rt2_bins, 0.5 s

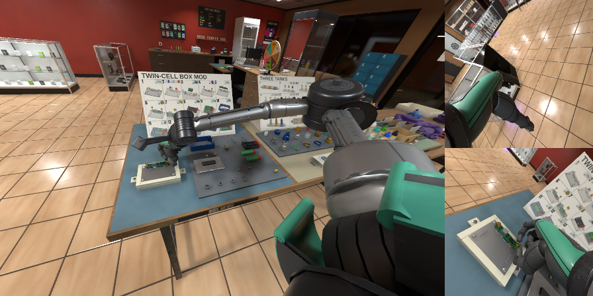R 534 -195 35, 5 1 -100, 100 -4 5, 3, tips 15 34 106, 22 60 108, 7 44 72, -10 41 65, -21 40 58. L 477 360 298, 0 0 -100, -85 -53 0, 96, tips 15 12 123, 21 -106 124, 4 -106 125, -13 -107 122, -28 -104 102. Base. Head -40 30. Camera 130 -58 400, 59 -56 -59, -64 -76 9

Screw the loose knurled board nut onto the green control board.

0 128 128 128 128 128 128 255 130 134 127 126 121 127 128 128 128 128 128 128 128 128 128 128 128 128 128 128 128 0 128 128 128 128 128 128 128 128 128 128 128 128 128 128 128 128 128 128 128 128
